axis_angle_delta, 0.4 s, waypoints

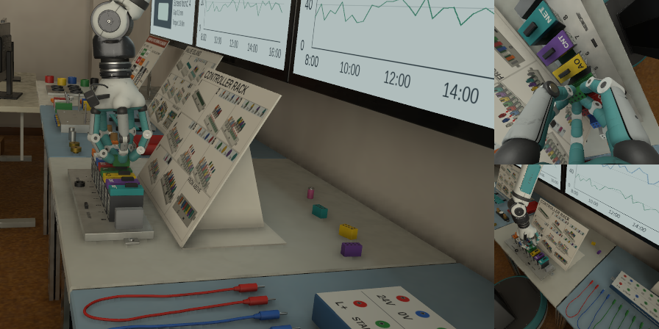R 265 -50 883, 9 -8 -99, -5 100 -8, 11, tips 0 -15 146, 21 -7 146, 8 11 145, -7 10 146, -20 -7 146. Base. Camera 124 -1185 1160, 32 92 -24, 95 -31 9

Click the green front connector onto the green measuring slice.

position: 0.0 0.0 -0.5; rotation: 0.64 -0.17 0.75 0.7; gripper: 0.0; thumb: 0.0 2.1 -1.3; index: -2.9 0.7 -1.8; middle: -0.9 -2.2 -1.5; ring: 1.0 -2.5 -1.8; little: 2.7 0.7 -1.7
base: 0.0 0.0 0.0
